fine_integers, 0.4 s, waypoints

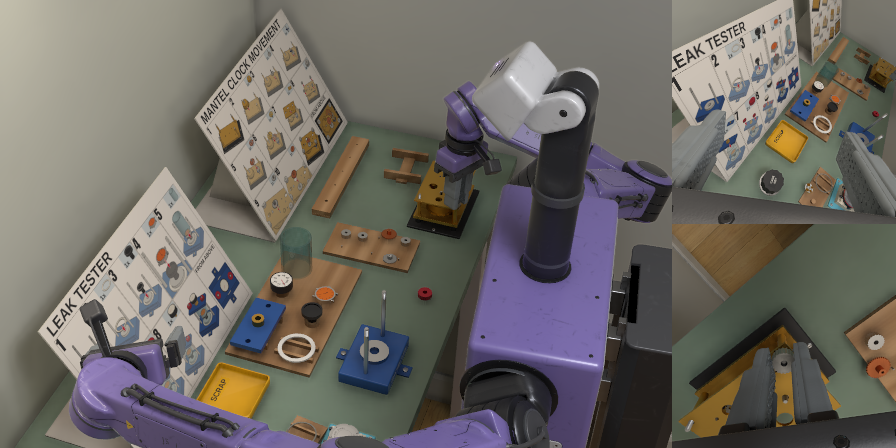R 234 -526 84, 3 4 -100, 55 83 5, 18. L 562 193 344, 19 -85 -50, -94 -31 16, 94. Base. Camera 51 1129 1461, 19 -73 -66, -97 -24 0
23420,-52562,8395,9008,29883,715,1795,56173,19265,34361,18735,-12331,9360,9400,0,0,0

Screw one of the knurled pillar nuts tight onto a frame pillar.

23608,-52395,8389,8995,29827,889,3295,56270,19334,34303,18732,-12323,9355,9400,3,0,2
